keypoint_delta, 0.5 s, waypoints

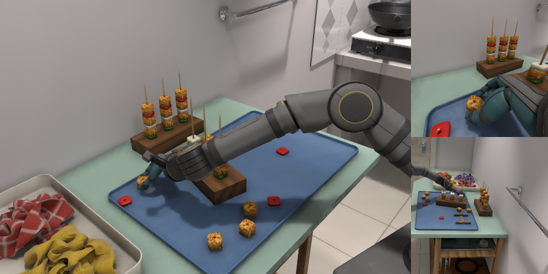R -175 551 732, -70 71 4, 5 0 100, 23, tips 13 14 105, 13 63 105, 5 37 62. Base. Camera 578, -2 51 86, 100 5 0

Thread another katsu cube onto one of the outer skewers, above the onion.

R499505500501499523499499478t500509500i500491500m500500500 B500500500
